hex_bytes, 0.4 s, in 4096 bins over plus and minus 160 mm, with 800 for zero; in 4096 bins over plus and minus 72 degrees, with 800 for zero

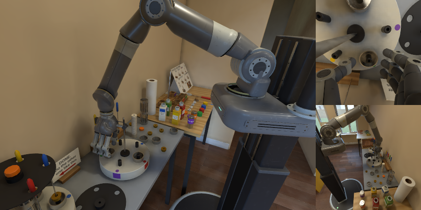R -215 570 673, -1 100 -3, -33 -3 -94, 64, tips 0 -44 176, 30 45 178, 0 43 178, -30 45 178. Base. Camera 677, 2 44 90, 100 -5 0

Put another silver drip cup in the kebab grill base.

7FC72B4B48008008009088007F47FE8007F48008008008008007F4800800800800
